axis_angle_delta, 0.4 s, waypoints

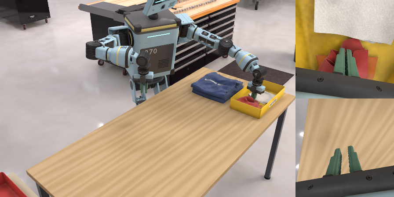R 451 -261 246, -1 0 -100, 52 86 -1, 16. L 542 529 25, -2 -7 -100, 96 29 -4, 2. Base. Camera 1933 -871 1138, -79 34 -51, 41 91 -2

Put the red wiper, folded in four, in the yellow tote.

right position: 0.0 0.0 0.0
left position: -0.1 0.1 -0.5; rotation: 0.24 -0.76 0.60 2.5; gripper: 0.0
base: 0.0 0.0 0.0
